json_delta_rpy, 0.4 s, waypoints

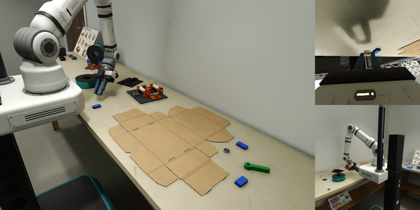R 302 94 867, -59 -38 -71, 49 -87 7, 21. Base. Camera -55 -822 1294, 57 68 -46, 78 -62 5

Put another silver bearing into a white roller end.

{"arm": {"position": {"x": 56.2, "y": 0.8, "z": 18.4}, "rotation": {"roll": -17.6, "pitch": -21.5, "yaw": -14.6}, "grip": 0.00}}
